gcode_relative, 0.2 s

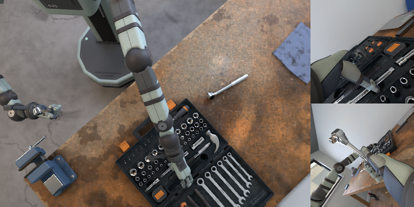R 488 19 172, -68 66 32, 68 73 -5, 0, tips 54 81 66, 19 36 48, 4 36 44, -10 35 41. L 752 476 54, 39 -1 -92, -72 -63 -30, 81, tips 14 14 102, 18 -88 105, 4 -89 105, -10 -90 103. Camera 568 378 984, -11 -1 -99, -6 100 0

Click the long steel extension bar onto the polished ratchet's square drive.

T2 G91 G1 X0.0 Y0.0 Z0.0 A0.0 B0.0 C0.0 S74.9
T2 M100 (thumb) -1.0 -3.1 1.0
